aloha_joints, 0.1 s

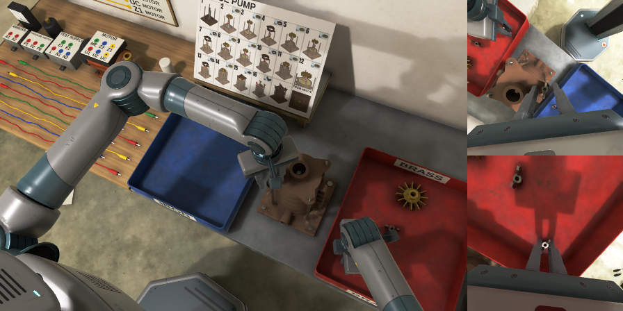R joints 81 60 -99 111 -101 76 -72, 537 -359 839, 0 0 -100, -83 -56 0, 17. L joints 96 3 -88 89 96 -93 -41, 560 -106 1037, 0 0 -100, -80 59 0, 42. Torso joints 713. Base. Camera 272 -333 1980, 28 33 -90, 57 -81 -12
[1.682, 0.053, -1.528, 1.545, 1.675, -1.618, -0.711, 0.32, 1.415, 1.050, -1.723, 1.934, -1.754, 1.329, -1.255, 0.13, 0.713, 0.000, 0.000, 0.000]

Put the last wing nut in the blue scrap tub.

[1.682, 0.051, -1.528, 1.542, 1.676, -1.619, -0.711, 0.01, 1.415, 1.049, -1.723, 1.931, -1.753, 1.328, -1.257, 0.44, 0.713, 0.000, 0.000, 0.000]
